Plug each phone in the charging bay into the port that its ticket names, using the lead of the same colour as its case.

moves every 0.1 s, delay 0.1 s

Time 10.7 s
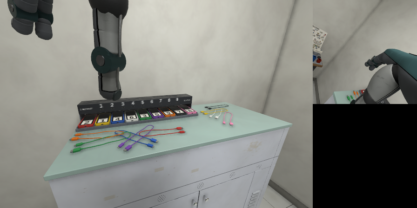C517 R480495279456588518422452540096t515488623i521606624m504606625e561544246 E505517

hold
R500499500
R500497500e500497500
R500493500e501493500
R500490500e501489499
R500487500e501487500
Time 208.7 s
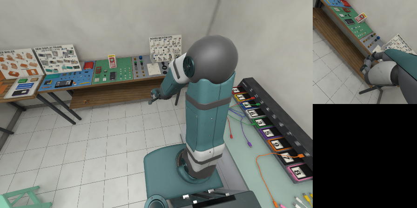C555 R474663371500600500452500588000t533578594i529610621m505540564e514536306 E480555

E348500
E367500
E390500
E417500
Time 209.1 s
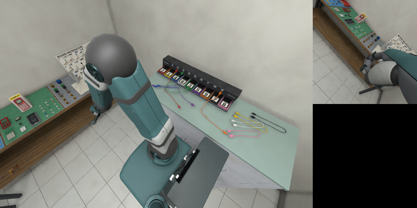C555 R400663331500600500410500545000t533578594i529610621m505540564e469536301 E445555

E446500
hold
hold
hold
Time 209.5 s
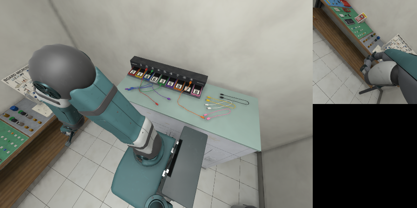C555 R384663311500600500404500527000t533578594i529610621m505540564e457536294 E434555

hold
hold
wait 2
R508502513500504501500
R517505527501508502500
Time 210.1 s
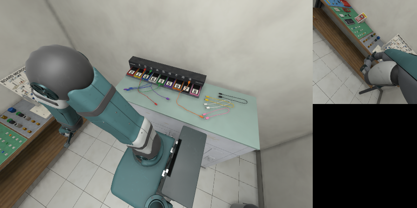C555 R384663313500600500404500529000t533578594i529610621m505540564e458536295 E434555

R525508541501512503500
R530509550502515504500
R533510553502516504500
R535510555503517504500
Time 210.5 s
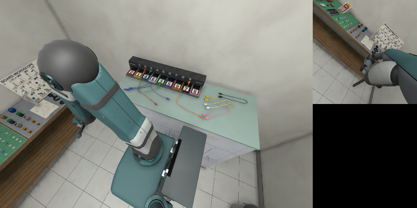C555 R396667331494600502412494548000t533578594i529610621m505540564e459536301 E434555

R535510556503517503500
R535510556503517503500
R535510556503517503500
R535510556504517503500
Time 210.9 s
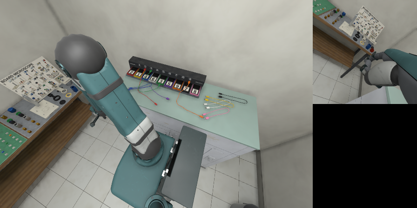C555 R409671353491599508427488567000t533578594i529610621m505540564e459539312 E434555

R536510556504516503500
R536510556504516502500
R536510556505515502500
R536510556505514502500
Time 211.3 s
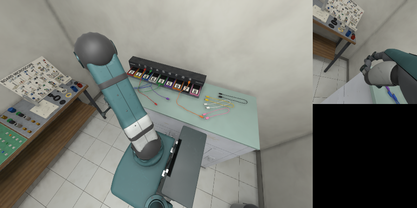C555 R423675376489598515445482581000t533578594i529610621m505540564e462544325 E434555

R536510555505514502500
R536509555505513502500
R536509554505512501500
R534509552505511501500
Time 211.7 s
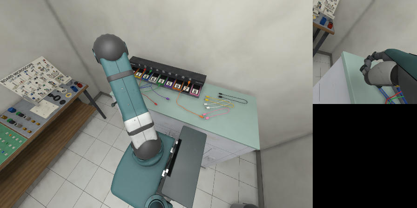C555 R437679398490597523462475589000t533578594i529610621m505540564e467551338 E434555

R529508543504509501500
R522506532503507501500
R513503518
hold
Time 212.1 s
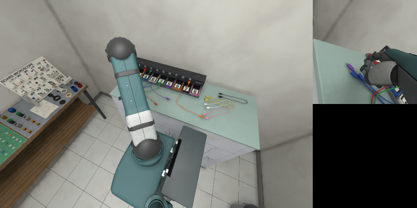C555 R445682412491596527471471591000t533578594i529610621m505540564e471556345 E434555

hold
hold
hold
hold
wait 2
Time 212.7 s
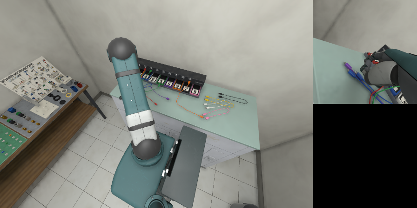C555 R446682412491596528471471591000t533578594i529610621m505540564e471557345 E434555

R500509500
R500519500
R500526500
R500527500
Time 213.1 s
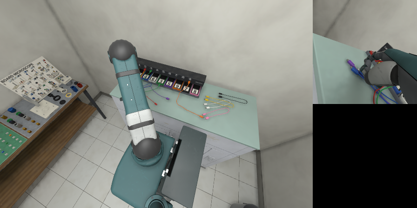C555 R446689412491596528471471591000t533578594i529610621m505540564e470562349 E434555

R500522500
R500515499
R500510499
R500507499
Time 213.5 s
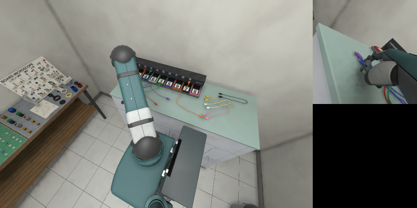C555 R446696412491596528471471591000t533578594i529610621m505540564e468568353 E434555

R501504495
R502503490
R502502485
R502501481499499499500
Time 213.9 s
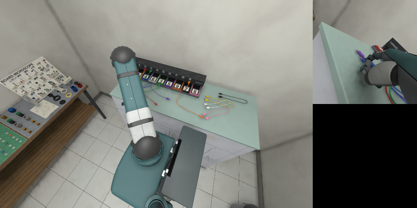C555 R446697408490595528471470591000t533578594i529613620m505540564e468568353 E434555

R503501479
R503502479499499499500
R502502480i501495502
R502501480499499500500i501495503
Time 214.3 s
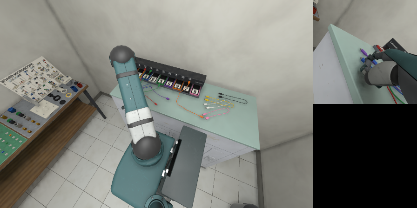C555 R447697400490596528470470591000t533578594i529614619m505540564e467567352 E434555

R502501483i500494503
R501499487499499499500i500492503
R500487492499499499500i499491503
R500474497
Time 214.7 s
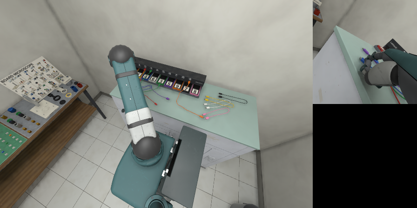C555 R448694395490596528469471590000t533578594i529608622m505540564e468564350 E434555

R500466499i500499500
R500466500i500503499
R500479500i500504499
R500493500i500503499
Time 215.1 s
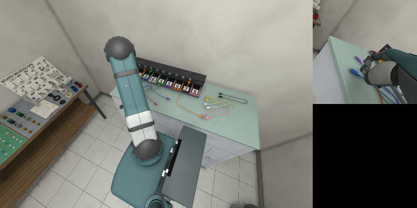C555 R448682395491596527468471590000t533578594i529609622m505540564e470553342 E434555

hold
hold
hold
Rt500494508i498500500
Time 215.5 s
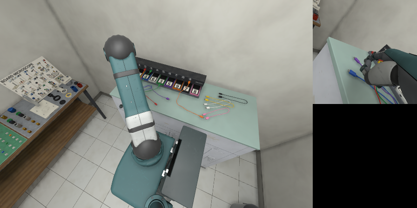C555 R448682395491596527468471590000t533578594i529610621m505540564e471553341 E434555

Rt497473524i493498502m501501503
Rt490436531i490497502m501501505
Rt486426521i491496502m501502508
Rt486440505i493497501m500502507
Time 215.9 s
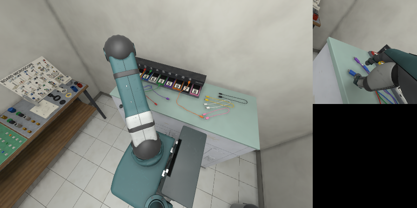C555 R448682395491596527468471590038t525522627i519608623m506541569e471553341 E434555

Rt490466496m500502505
Rt495485496
hold
R500500500499501501500t500508501i500494502
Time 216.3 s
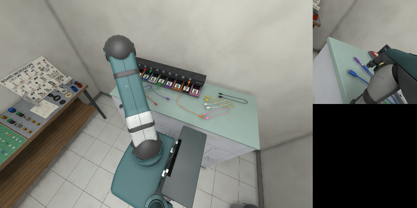C555 R448682395491596527468471590071t515488623i515606624m506543574e471553341 E434555

R499500502495505504500t500516501i500488502
R499499503489509508500t500515498i500488501
R498499504484515512500t500511493i500489497
R498499505480519514500t501511486i500490490
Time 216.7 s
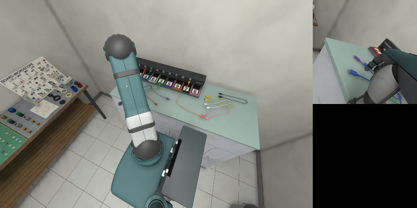C555 R447682395483597515483482597046t515506622i515591625m506543574e472551339 E434555

R498500505479522514500t501510485i501487482
R498499505479523513500t501511489i501490486
R498499505479523511500t501512495i501490493
R498499505480524510500t500507498i501490498
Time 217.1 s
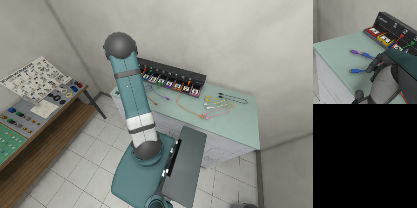C555 R445682397465593494517513598024t517521607i517575608m506543574e473549338 E434555

R498499505480525509500t500503499i500495499
R498499504480527508500i501495500
R498499504481527506500i500497500
R497500504482527505500t500502500
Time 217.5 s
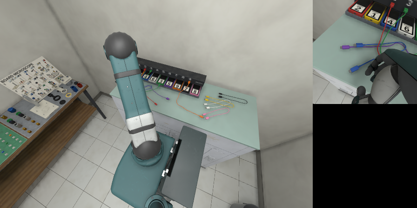C555 R443681398450585485548543576017t517524606i517568608m506543574e473550338 E434555

R497499505482528503500t500503500
R497499505482528501500t500501500i500498500
R497499505482529499500t500505499i501493498m500500497
R496499504483529498500t500501500i500498500m500501500
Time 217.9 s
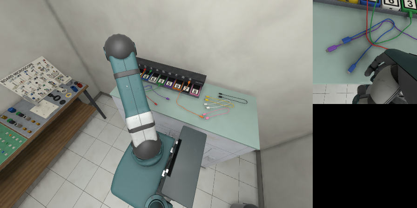C555 R441681400441580486572559537012t517527606i518565607m506543573e471553341 E434555

R496499504484529496500i500502500m500500501
R496500504485529494500
R495500505485529492500
R495500505486528490500
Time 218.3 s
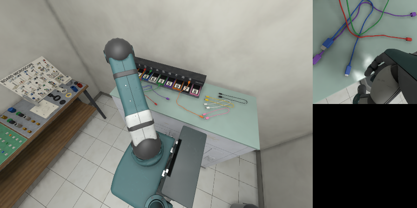C555 R440680402443582493582556490013t517527606i518566607m506543574e467559346 E434555

R495500505486528488500
R495501505487528486500
R495501505488527485500
R495501505489526483500
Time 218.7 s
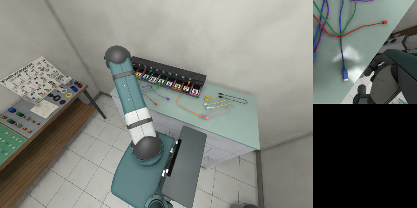C555 R438681404459591497578534447013t517527606i518567607m506543574e463569352 E434555

R495501505490526481500
R495501505491524480500
R497501505493519483500
R498501504495513487500
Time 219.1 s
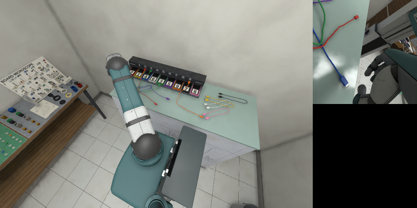C555 R437681406484599495560506420013t517527606i518567607m506543574e458585358 E434555

R499501502498507493500
R500501500
R500500499500500500500
hold
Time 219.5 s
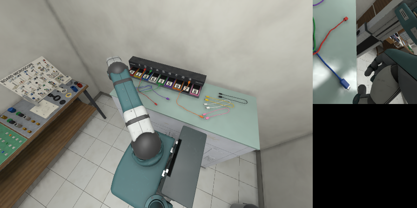C555 R437681407490599494555500417013t517527606i518567607m506543574e456589359 E434555

R501502501
R503509503
R506517504500501500500
R506523504500502500500
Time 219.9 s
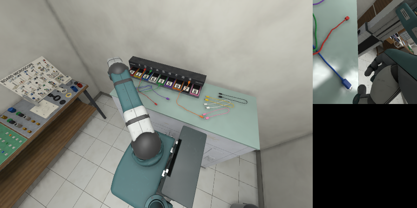C555 R438685408490599493555500416013t517527606i518567607m506543574e457592360 E434555

R506524503
R503521502
R501517501
R500513500
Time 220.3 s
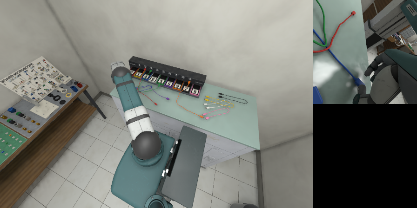C555 R440694408490599493554500416013t517527606i518567607m506543574e457599362 E434555

R500509500t501505500i500496500
hold
Ri500496501
Ri500496501
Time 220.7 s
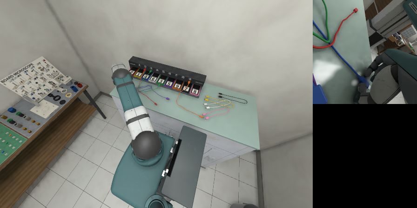C555 R440696408490599493554500416007t518531606i518563607m506543574e457601362 E434555

Rt500501500i500496501
Rt500502500i500496501
Rt500503500i500496501
Rt500503500i500496500
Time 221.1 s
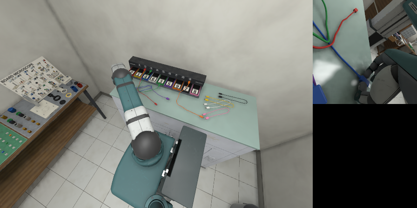C555 R440696408490599493553500416002t518534606i518559608m506543574e457601362 E434555

Rt500501499i500498499
Rt501506496i501493496m500500498
Rt502512493i503488493m500500497
Rt502514493i503487493m500500497
Rt501514493i501486493m500500497
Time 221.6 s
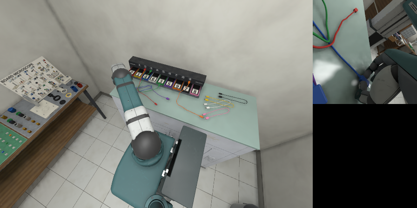C555 R440696408490599493554500416001t518535605i522558607m506543572e457601362 E434555

R500498500m500500497
R500493500t502515491m500500497
R502487501501497503500i502486491m500500497
R503484501502492508500t501511494i500490494m500500497
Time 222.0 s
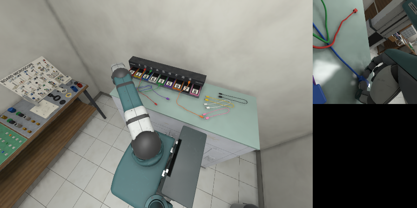C555 R440694408489599494554500416001t518535606i520557608m506543568e458598362 E434555

R505488501504484516500t501507496i500493496m500500497
R507496501506475521500t500507497i501494497m500500497
R508498502508471523500t500508496i501493496
R509497503509469521500t501509495i502492495m500501498
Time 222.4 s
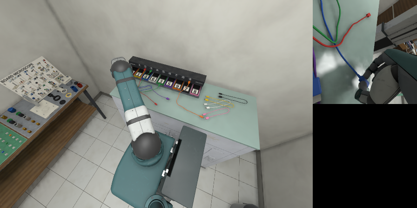C555 R441691409467594494572521434001t518534606i518557608m506543564e463582359 E434555

R508496503510468519500t501511494i502490494
R507497503511467517500t501512493i502489493m500502499
R507497502512466515500t501514492i502488492
R507497503513466513500t502515491i503486491
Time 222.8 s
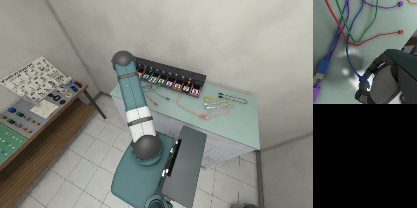C555 R444689410446583486584550478002t518534606i518557608m506545563e469571355 E434555

R507497503514465510500t502515492
R507498503514465508500t502516492i499485491
R507499503515465505500
R506500504516465503500
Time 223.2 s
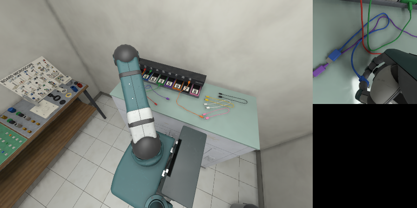C555 R447688411445580474573560531002t517535606i519558608m506546563e473565352 E434555

R506501504516464501500
R507502504516465499500
R507503503517465497500
R506503503517465495500
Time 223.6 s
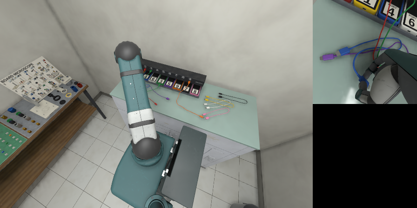C555 R451689413461586468544548576002t517535607i518558608m506546563e475562350 E434555

R505503503517466493500
R505503503518467491500
R505502503518467489500
R505501502518468487500
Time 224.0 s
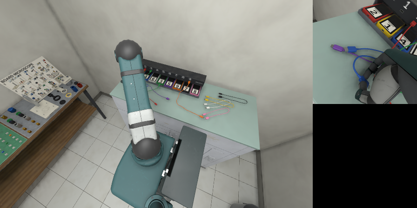C555 R454690414485597479503522597002t518535607i518558608m506546563e475560349 E434555

R505501502518470486500
R504503502517473486500
R502509501512483490500
R501514500505493496500
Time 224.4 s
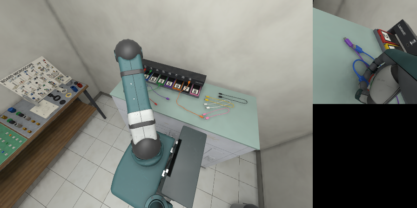C555 R457692416509600502465501594002t518535607i518557608m506546563e475561350 E434555

R500513500501498499500t502512493i503488492
R500509500t501508496i501492495
R500505500t500503499i500497499
Rt500499500i500501500
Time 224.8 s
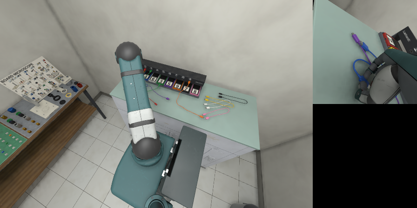C555 R457696417511599505462500592002t518534607i518557608m506546563e474564352 E434555

Rt500498500i500503500
hold
hold
R500502499500498499500
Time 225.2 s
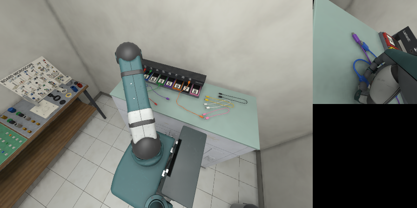C555 R457696417511599505462499592005t518533606i519559607m506546563e474564352 E434555

R500502499503490493500i499501502
R499501499507480486500t499499501i499501502
R499502499510476483500
R499502499512477484500i499502502
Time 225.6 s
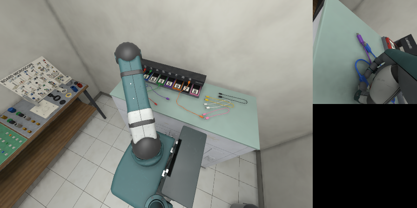C555 R457696417522596516445499583005t518532607i518559608m506546563e473564352 E434555

R500502499513479485500t500499501
R500503499514481486500
R500503499514483487500
R500503499515485487500
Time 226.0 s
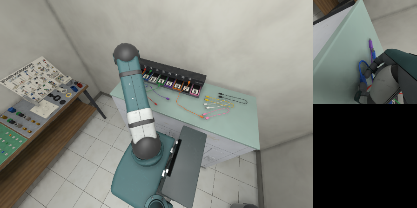C555 R457695418533584542423499563006t517532607i518560608m506546563e471566353 E434555

R500503499516487488500
R500503499516489490500
R500503499510494494500
R501503500t501499500
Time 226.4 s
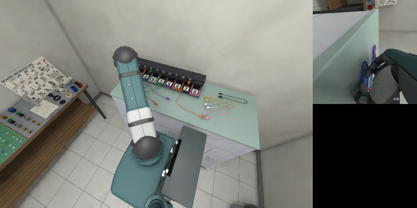C555 R457694418536567565413499549006t517532607i518561609m506546563e470570355 E434555

hold
hold
hold
R501503500501500501500
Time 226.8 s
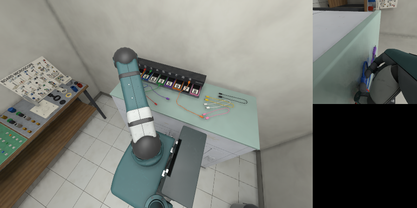C555 R457694418536565567412499548007t517531607i518561609m506546563e470571355 E434555

R501503500503501502500t501505500i501494500m500498512
Ri501494499
Rt501505500i501493499
Rt501507496i501492495m500500501
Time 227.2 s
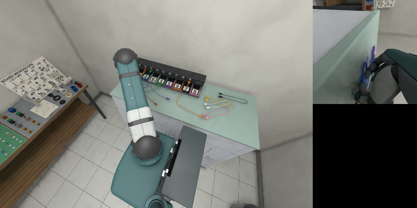C555 R457694418535564568413496549002t517533607i518558609m506543573e469572356 E434555

Rt502515491i503485490m500500497
Rt504521486i505480485
R501502499m500500497
R501498499498500499500t503521487m500500497
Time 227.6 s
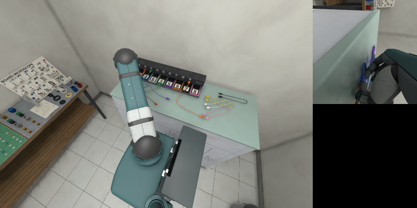C555 R457694419535564568413496549001t517534606i519557608m506543571e469572356 E434555

R500492500496499497500m500500497
R500485500t503520488i504481487m500500497
R500480500t502516491i503484490m500500497
R500479500t502512493i503488493m500500497
